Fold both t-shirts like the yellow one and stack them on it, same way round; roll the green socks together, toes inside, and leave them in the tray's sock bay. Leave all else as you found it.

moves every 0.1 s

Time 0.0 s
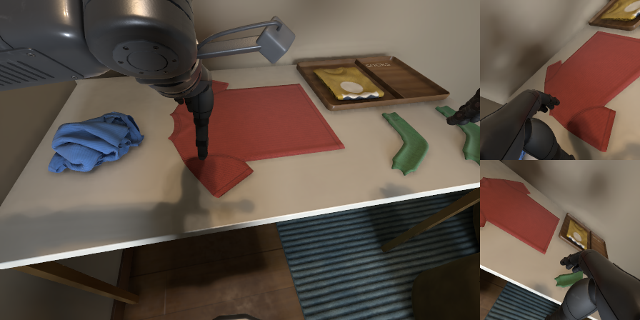C550 R587545297500600500493500600096t515488623i521606624m504606625r487607622l472604602e632517211 L488557319500600500507500400096t515512623i521394624m504394625r487393622l472396602e411521284 E496536

R499499499 L499499499
E490505
E465517
E431533
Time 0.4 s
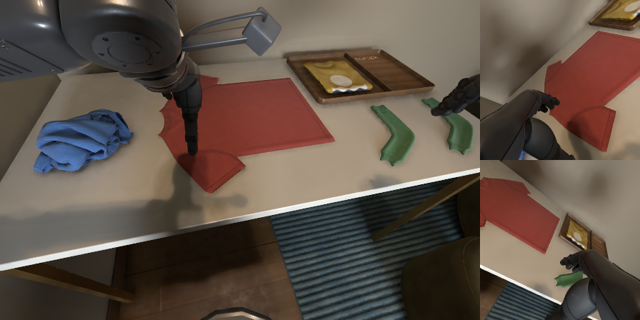C552 R581544304500600500486500599096t515488623i521606624m504606625r487607622l472604602e633516221 L481557318500600500514500401096t515512623i521394624m504394625r487393622l472396602e407521278 E492538

E401548
E385555
E388554
E410543
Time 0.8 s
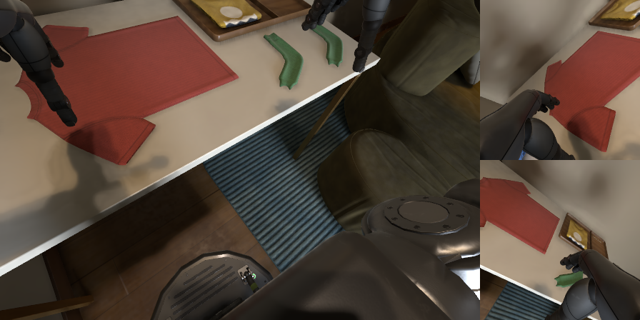C561 R540541334500600500444500583096t515488623i521606624m504606625r487607622l472604602e622513282 L443553304500600500556500417096t515512623i521394624m504394625r487393622l472396602e394517235 E465550

E444527
hold
hold
hold
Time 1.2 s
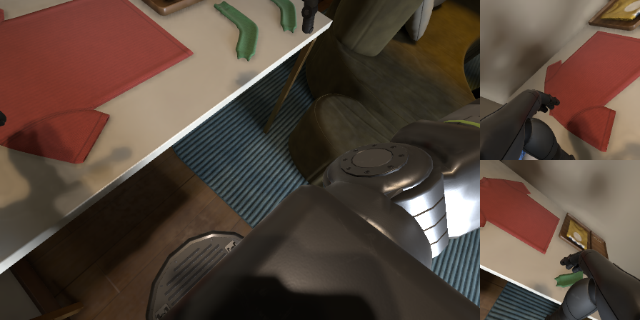C563 R525540340500600500433500574096t515488623i521606624m504606625r487607622l472604602e614512299 L433553296500600500567500426096t515512623i521394624m504394625r487393622l472396602e395517221 E457554

hold
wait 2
B500499500
B502492503
B505481507
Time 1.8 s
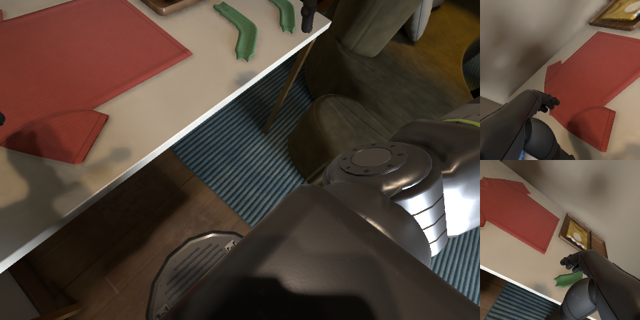C563 R525540340500600500433500574096t515488623i521606624m504606625r487607622l472604602e614512300 L433553296500600500567500426096t515512623i521394624m504394625r487393622l472396602e395517222 E457554

B509468511
B512456514
B515448517
R502500502 B516444518
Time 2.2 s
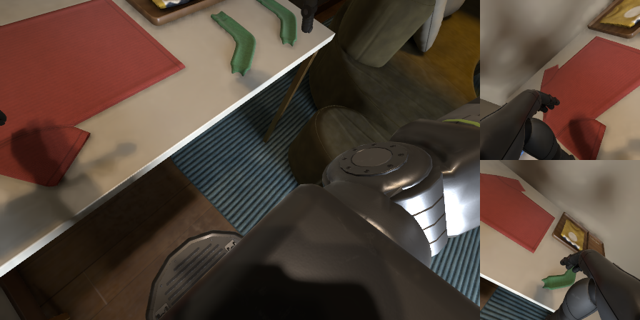C563 R525541340500600500433500574096t515488623i521606624m504606625r487607622l472604602e613512297 L433553296500600500567500426096t515512623i521394624m504394625r487393622l472396602e393517220 E457554

B516443519
B515445519
B514450517
B511459513
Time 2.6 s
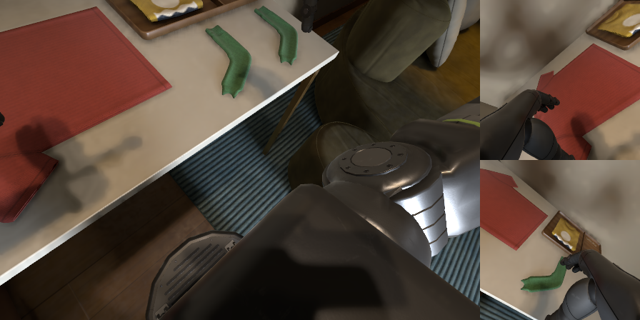C563 R524540340500600499433500574096t515488623i521606624m504606625r487607622l472604602e613512297 L433553296500600500567500426096t515512623i521394624m504394625r487393622l472396602e393517219 E457554

B508470510
B505481505
hold
hold
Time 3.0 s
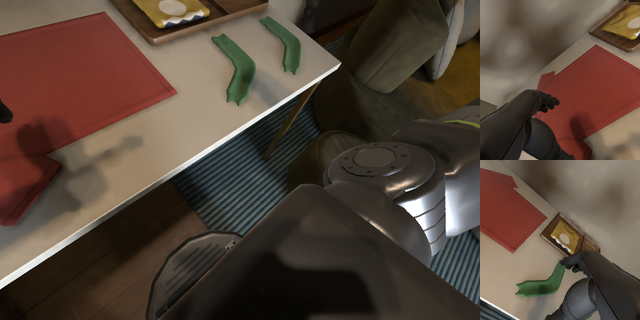C562 R527540342501600500432501574096t515488623i521606624m504606625r487607622l472604602e621515304 L436553298501600501568500426096t515512623i521394624m504394625r487393622l472396602e402517227 E457554

hold
hold
hold
R506503502
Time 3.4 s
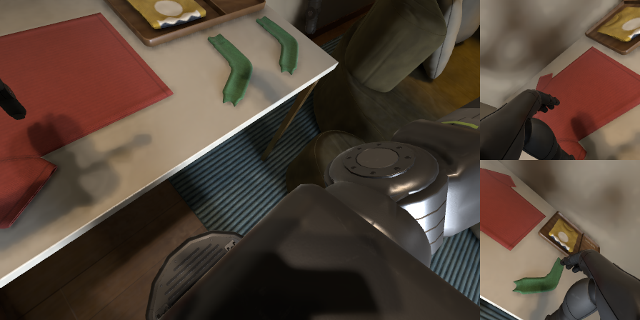C562 R528540344500600500432500573096t515488623i521606624m504606625r487607622l472604602e621518306 L438553300500600500567500426096t515512623i521394624m504394625r487393622l472396602e403516231 E457554

R508503503
R510502502e494478492
R509501501e494476491
hold
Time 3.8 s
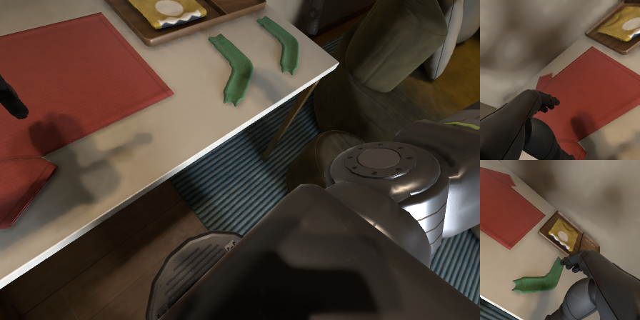C562 R529541344500600500432501574096t515488623i521606624m504606625r487607622l472604602e622517304 L438553300500600500567500426096t515512623i521394624m504394625r487393622l472396602e404516231 E457554

hold
R506502502e493477493 L502501500 E505498
E526489
E558475
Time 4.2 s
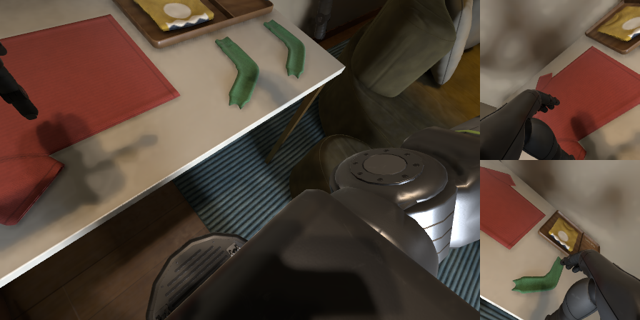C562 R535541342500600499436501577096t515488623i521606624m504606625r487607622l472604602e625516296 L442554302500600500563500423096t515512623i521394624m504394625r487393622l472396602e403516235 E460553

E591460
L501500501 E615449
E623446
E612451
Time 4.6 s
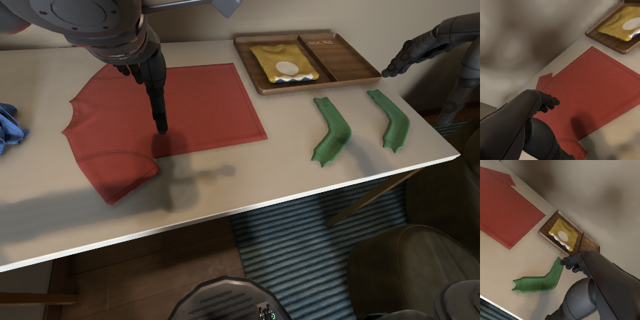C555 R581544312500600499477501597096t515488623i521606624m504606625r487607622l472604602e641518230 L480556318500600500522500403096t515512623i521394624m504394625r487393622l472396602e416519275 E487541

E584463
L502500500
hold
hold
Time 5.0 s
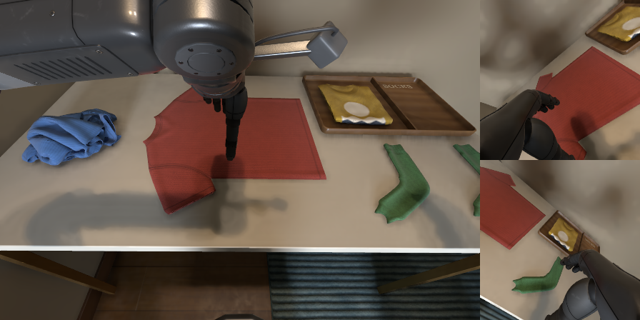C550 R598545292500600499499501600096t515488623i521606624m504606625r487607622l472604602e639520199 L500558319500600500501500400096t515512623i521394624m504394625r487393622l472396602e428520291 E500536

hold
hold
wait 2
R498503502t500501500i500499500r500498500l500499501 L496502498t500499500r500503500l500502501
R492505508t500508502i500496501m500498500r500495500l500497502 L490504496t500492502i500504501m500502500r500506500l500504502
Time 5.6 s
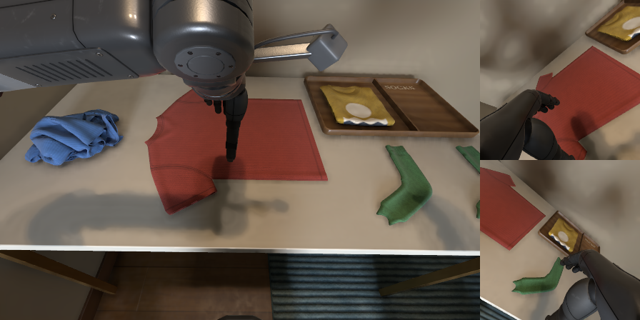C550 R597546293500600500499500600096t515489623i521604625m504606625r488605622l472604603e638520199 L499558319500600500500500400096t515511623i521394624m504394625r488395622l472397603e428521292 E500536

R487508513t500501501i500499501r500498500l500499501 L486506496t500499501i500502501r500502500l500501500
R486509515t500505501i500495501m500495500r500495500l500497501 L485508496t500495501i500505501m500505500r500505500l500501501
R485510515i500495500m500495500r500496500l500496502 L485509495t500496500i500505500m500505500r500504500
R484511516t500505500i500497500m500495500r500495500l500496502 L484509494i500506500m500505500r500505500l500503502
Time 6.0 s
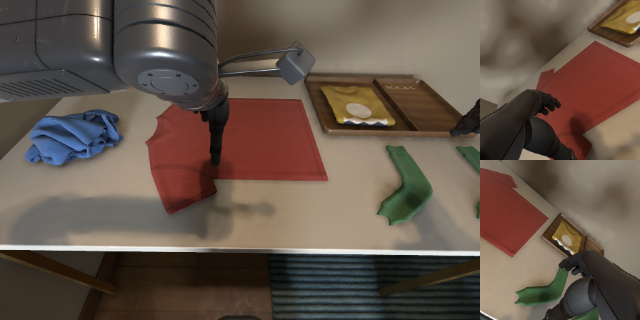C550 R589549299500600499499501600090t515494624i521598626m504601625r488599622l472597606e637513206 L493561317500600500500500400090t515506624i521402625m504399625r488401622l472399604e421523290 E500536

R482513517t500503500i500500499m500495500r500495500l500498501 L484509494i500504500m500505500r500505500l500506503
R482514517t500504500i500497499m500495500r500495500l500498501 L484510494t500496500i500505500m500505500r500505500l500504502
R482515518501500501500t500506499m500495500r500495500l500498501 L483512494t500493500i500505500m500505500r500505500l500503502
R482516518t500507499i500495500m500495500r500495500l500496502 L483514494t500504499i500505500m500505500r500505500l501503501
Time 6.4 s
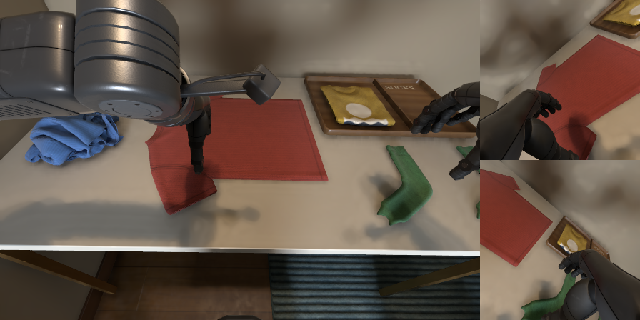C550 R581555307500600499499501600079t515501625i521595625m504595625r488593622l472594607e633504216 L485565315500600500500500400077t515499625i521408625m504405625r488407622l472404607e414526287 E500536

R482518518t500503499i500494500m500495500r500495500 L484514494t500509498i500505500m500505500r500505500l501504502
R482519518t500505500i500494500m500495500r500495500l500496501 L484515494i500505500m500505500r500505500l500506502e461516476
R482520517i500495500m500495500r500496500l500497501e473474542 L485516495i500505500m500505500r500505500l500505501e461515475
R483521517t500506500i500494500m500495500r500495500l500496501e480486546 L486516495t500501500i500505500m500505500r500505500l500505501
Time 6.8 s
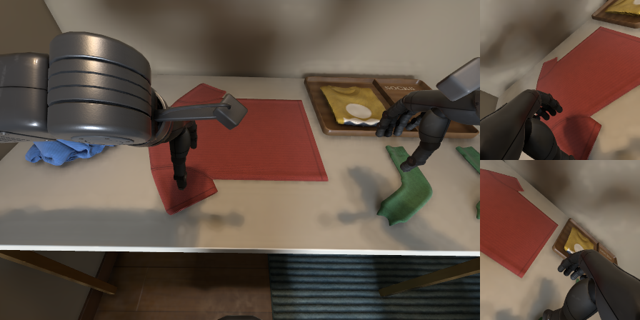C550 R572563315500600499499501600067t515506624i521588625m504588625r488587622l472589609e628497228 L479572313500600500500500400080t515508624i521414625m504412625r488414622l473412609e407530284 E500536

R485522517m500495500e483494547 L487517495i500504500m500505500r500504500l500503500
R485522517t500509500i500494500m500497500r500496500l500496500e478491545 L488517495i500504500m500505500r500504500l500504500
R485523515t501522497i500488499m500494499e477493545 L488518494m500505500
R485523514t500503500i500497500m500496500r500497500l500497500e478497545 L489517495t500489502i500504500m500501500r500503500l500503500
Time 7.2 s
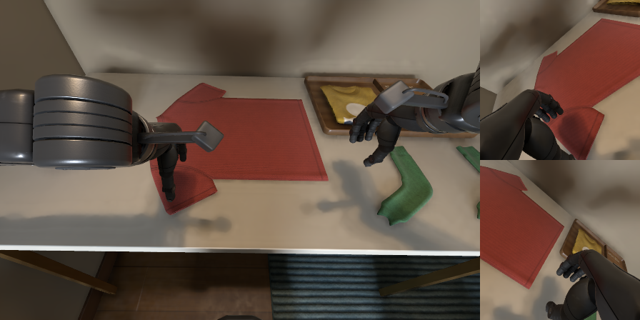C550 R565572321500600499499500600043t516522623i521577625m504582625r488583622l472585609e626500242 L473578311500600500500500400075t515508624i521419625m504418625r488418622l473417609e401534280 E500536

R487523513t500503500i500497500m500496500l500498500e479501544 L491517495t500496500i500502500m500502500
R488523512t499492501i500503500r500497500l500497500e478502542 L493518496t500493500i500502500m500503500r500502500l500502500
R489522512i500501500e478502540 L495518496t500492499
R490522511t500497500i500500501m500498500r500498500e478504539 L495518496t500489500i500502500m500503500r500502500
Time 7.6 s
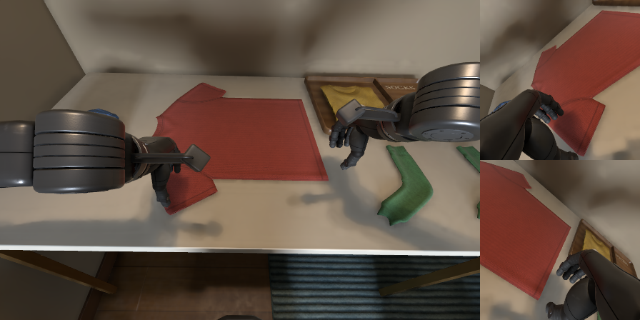C550 R559580326500600500499500600048t515516624i521579625m504580625r488580622l472582609e625506254 L470584309500600500500500400063t515499625i521421625m504420625r488420622l473419609e397539277 E500536

R491522509t500499500l500499500e479506537 L496517497t500489500
R492523507i500499500r500498500e480508535 L496518497t500496500i500502500l500501500
R493522507e478505532 L498517498t500487499i500508499m500505499
R495522507i500499499l500499500e478504530 L498516498t500498500i501500500m500501500
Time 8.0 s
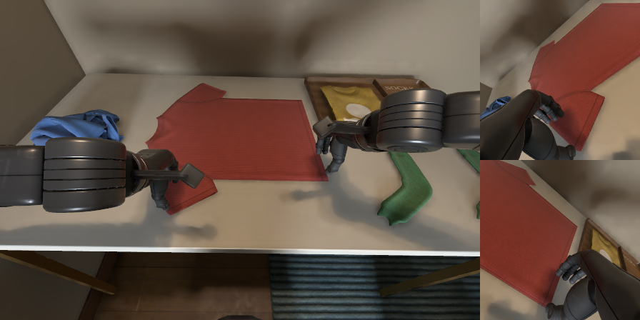C550 R555590330500600500499500600048t515515624i521578625m504578625r488578622l472581609e624513264 L467592308500600500500500400044t515485624i521426625m504424625r488421622l473420609e394543275 E500536

R496521505t500501500m500499500e478503528 L499515498t500497500i500499500
R496518504e478501526 L500514497t499500500i500496500
R498511502 L501509498t500499500
R501505501 L502504499t500499500i500499500
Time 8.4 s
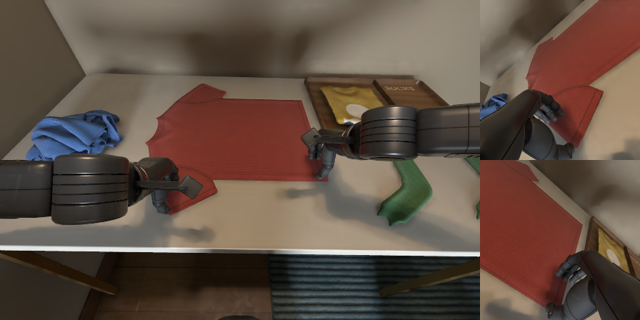C550 R553596331499600500499500600046t515516624i521577625m504577625r488578622l472580609e622517269 L466596308500600500500500400046t515484624i521423625m504423625r488421622l473420609e393546274 E500536

hold
hold
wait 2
R504501500
R505501500
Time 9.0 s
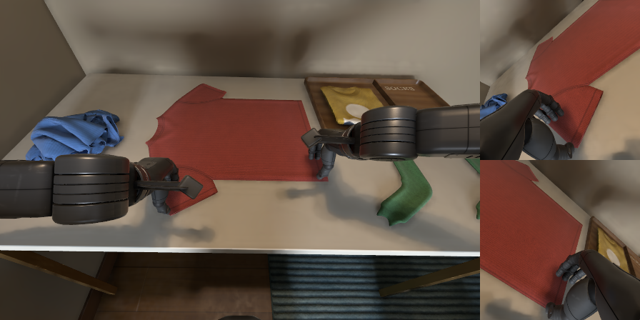C550 R553596331499600500499500600046t515516624i521577625m504577625r488578622l472580609e622517269 L466596308500600500500500400046t515484624i521422625m504423625r488421622l473420609e393546274 E500536

hold
hold
hold
R502505499 L502506499
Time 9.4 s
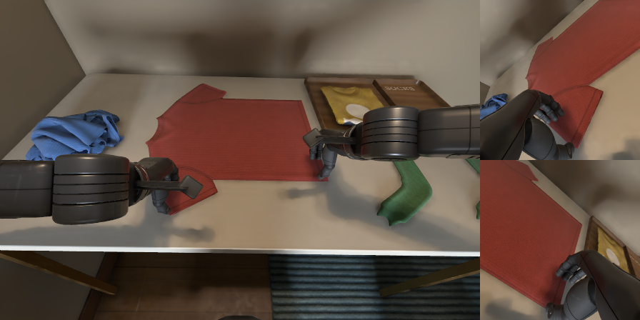C550 R554596332499600500499500600046t515516624i521577625m504577625r488578622l472580609e622517269 L466596308500600500500500400046t515484624i521422625m504423625r488421622l473420609e393546274 E500536

R502510499 L502511499
R502513499 L502513499
R502511500 L502511500
R502508500 L502508500
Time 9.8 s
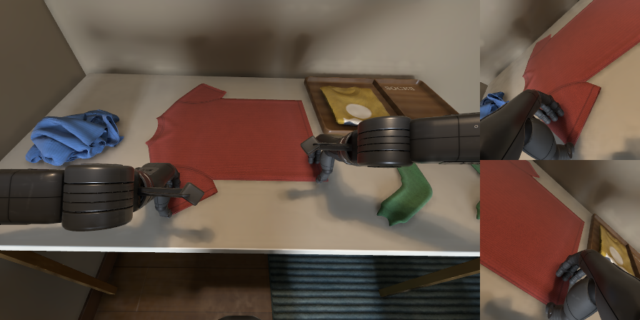C550 R554601331499600500500500600046t515516624i521577625m504577625r488578622l472580609e622519270 L466601308500600500500500400046t515484624i521422625m504423625r488421622l473420609e393548274 E500536

R502506500 L502506500
hold
R501502500 L502503499
Ri500501501
R502502500 Lm499499501
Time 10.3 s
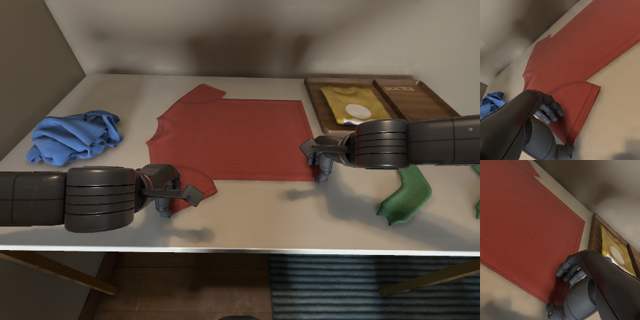C549 R554602332500600500499500600046t515516624i521577625m504577625r488578622l472580609e622520271 L466601308500600501500501400046t515484624i521423625m504423625r488421622l473420609e393549274 E500536

Lm499498501
R502503500500500500500m500501501 L502504499
R502504500 L502505499i500500501
R502505499i501501500 L502506499
Ri501502500m499501501
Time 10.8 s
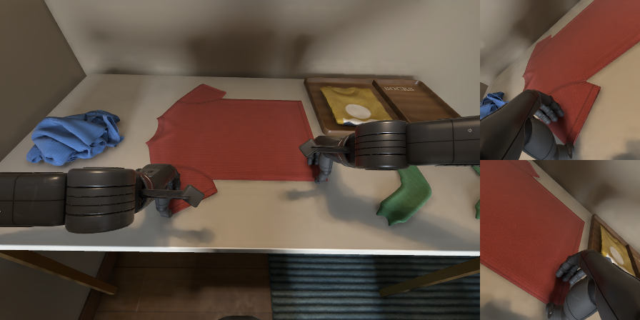C549 R554602332500600501499499600045t515516624i521576625m504577625r488578622l472580609e622520271 L466602309500600502500502400046t515484624i521423626m504423625r488421622l473420609e393550275 E500536

hold
R502505500 Li501499500m500497501
hold
Rm500502501 Li501498500
Lm500497501
hold
Ri500503500m500503501
Ri500501501m500500501r500499500 Lt500499500i500501500m500499501r500501500
R502504500t500505500i500498500m500499500r500494500l500494500 L502505500t500495500i500502500m500501500r500506500l500506500
R502503500t501514498i500493499m500497499r500493500l500493500 L502504500t501486498i500507499m500503499r500507500l500507500
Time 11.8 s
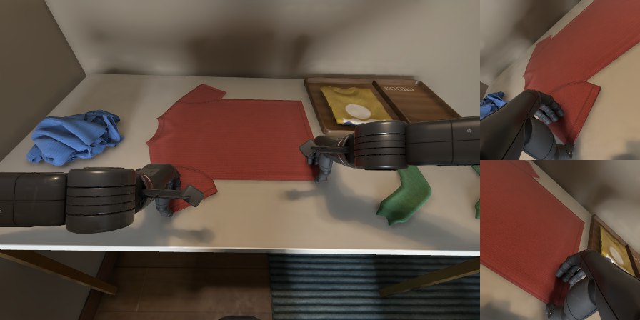C549 R554602332500600501499499600044t515517624i521576626m504576625r488576622l472578609e622520272 L466602309500600502500502400044t515483624i521424625m504424625r488423622l473421609e393550275 E500536

R502503501t502526494i500486497m500493498l500494500 L502504501t502473494i499514498m500507499
Rt503534488i499480495m500489497r500496500l500496500 Lt503463487i499521495m500511498r500504500l500504500
R502502500t503527489i499482496m500489498r500496500l500496500 L502503499t503471488i499519495m500511498r500505500l500504500
R502501500t501512496i500490498m500492500r500494500l500494500 L503503499t501488495i500512497m500508498r500507500l500507500
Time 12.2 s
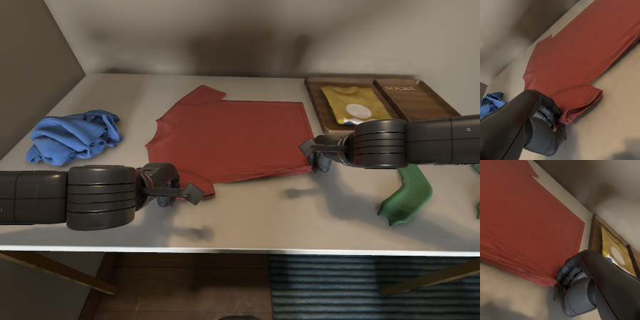C550 R554602332500600501499499600003t517546617i520561622m504567622r488570622l472572609e621520271 L466602309500600501500501400003t517453617i520438623m504433623r488429622l473428609e393549274 E500536

R502501501t500503501r500493500l500493500 L503502500t500498501i500508499m500504500r500507500l500507500
Rt499498503i500495500r500494500l500493500 Lt499504503i500505500m500501501r500506500l500506500
R502502502t499496503i500496500m500498501r500495500l500495500 L502502501t499505503r500505500l500504500
R502502502t499493503i500497500r500495500l500496500 L502503501t499505503i500503500m500501501r500504500l500504500
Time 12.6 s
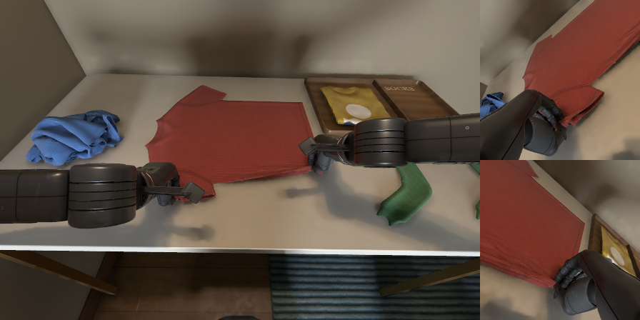C549 R554602333500600500499500600000t517545619i521560624m504561623r488562622l472563609e621520271 L466602310500600501500501400002t516456620i520440624m504438623r488438622l472436609e393549274 E500536

R502502502t499494503l501496500 L502503501t500504502r500503500
Rt499495502i500499500r500497500 Lt500501501m500501501r500502500l500503500
R502502501t500502500i500497500m500499500 L502503501t501493498i500505499m500503500r500502500
R502502502t500506498i500496499m500498500r500498500l500499500 Lt501490496i500506498l500502500
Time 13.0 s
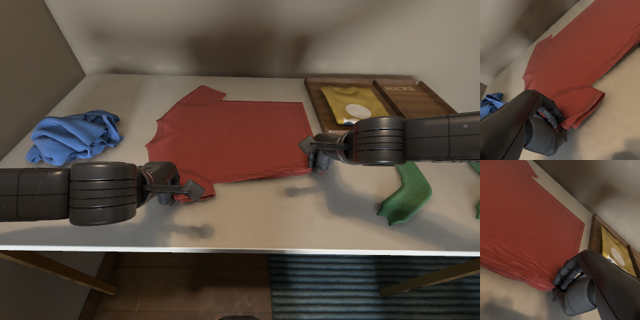C549 R554602334500600500499500600004t516540622i521558624m504559624r488558622l473559609e621520272 L466602310500600501500501400002t516459621i520442624m504440624r488442622l472440609e393549274 E500536

Rt501515494i500491497m500495499 L503503501t502480491i500512496m500506498r500502500
R502502502t502520491i499489496m500494498r500498500l500498500 L503503501t502479490i500512496m500506498l500502500
R503502502t504527485i499484493m500492496 L502503501t503472484i499517493m500508497r500502500
R503502502t504526486i499483493m501492497r500498500l500498500 L502503501t504471483i499518492r500502500l500502500
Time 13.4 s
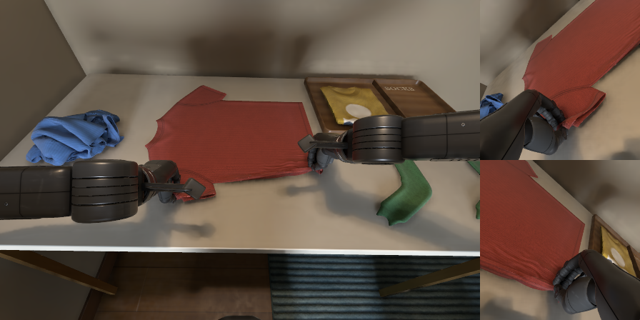C549 R554602334500600500499500600000t516547619i521556624m504555623r488555622l473557609e621520272 L466602311500600501500501400000t517458621i521443624m504445623r488444622l472442609e393550275 E500536

Rt504524486i499482492l500498500 L502503502t504470483i499519492m501507498r500502500l500502500
R502502502t504524485i498482492m501492497r500498500l500498500 Lr500502500
Rt504525485i498481492m500491497r500497500l500497500 Lt504469483i499520492m501506498r500502500l500502500
L502503500t504469482i501522491m500507497r500502500
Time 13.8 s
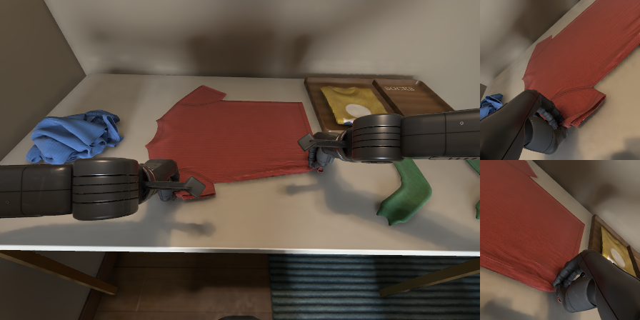C549 R554602335499600500499500600000t514549619i519555624m504554624r488553622l472555609e620520272 L466602312500600501500501400000t516457622i519442624m505446623r488446622l472444609e393550275 E500536

Ri501480491 Ll500502500
Rt506524486m501491496r500499500l500499500 Lt505468482m500508497r500502500
Ri501479491r500499500l500499500 Lt505468481
Rt506524486 Li502523490l500501500
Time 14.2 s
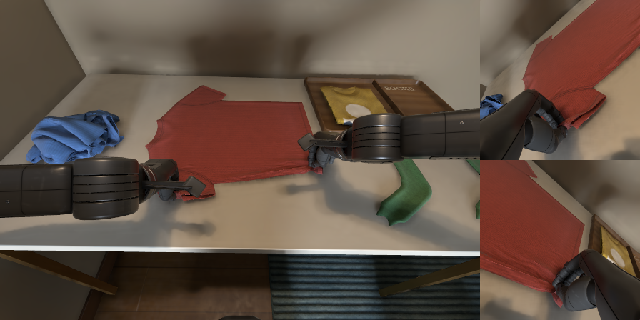C549 R554602335500600500499500600000t514551619i521554625m504552623r488551622l472553609e620520272 L466602312500600501500501400000t515457622i518443625m503447623r488448622l472446609e393549275 E500536

Rm501492496r500499500l500499500 Lt505467481m501508496
Ri496481491m501491496r500498500l500499500 Lr500501500
Rt505523485l500498500 Ll501501500
hold
Rt505524485 Li501524490m501509496
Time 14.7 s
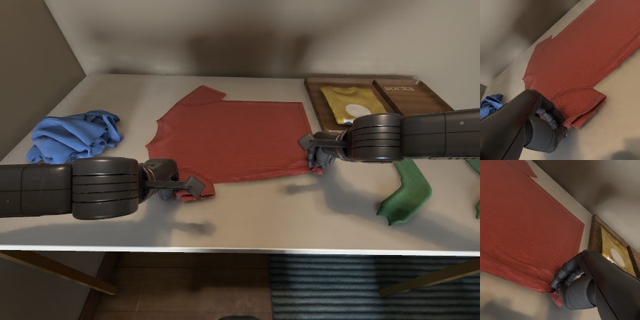C549 R554602335500600500499500600000t515552619i523552624m505552624r488549622l472551609e620520272 L466601312500600501500501400000t516457622i518443625m504447624r488449622l473447609e393549275 E500536

hold
R502502500 L502503500t505466480r500501500l500501500
R502500500 L503500500i498524489m501508496
R502497501m500490495 L503495501l500501500
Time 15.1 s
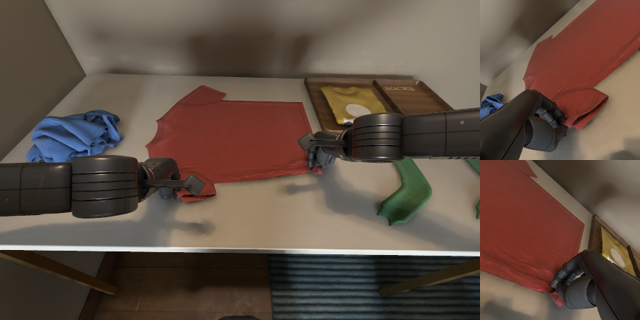C549 R554602335500600500499500600000t515553619i523552625m505553624r488549622l472550609e620519272 L466601312500600501500500400000t518456622i522443626m504449623r488450622l473448609e393549275 E500536

R502494502i496481490e486493510 L503491502r500501500
R502491502e487496510 L502487503
R502490501e488497510 L502485503
R502490502e487494510 L502485504
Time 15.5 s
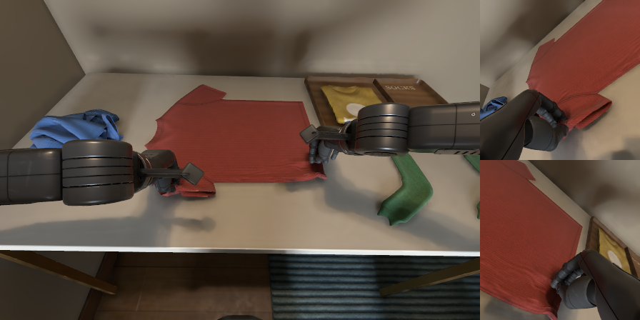C550 R554598335500600500499500600000t514553619i523552625m504552624r488549622l472550609e622520271 L466596313500600500500500400000t518455622i523442626m504449623r488451622l473449609e394546274 E500536

R502491502 L503486504
R502493502r500502500l500502500 L503487503
R502493502 L502489502
R502494502t506523485 L502491502
